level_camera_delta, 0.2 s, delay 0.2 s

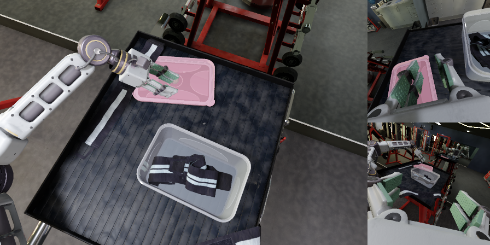R 73 421 -423, -2 29 96, 100 4 1, 112. L -31 610 374, 80 60 -5, -7 0 -100, 39. Camera 1956, 2 93 38, 100 -2 0

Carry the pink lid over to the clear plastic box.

R500500499500500500500 L500575515500499500500
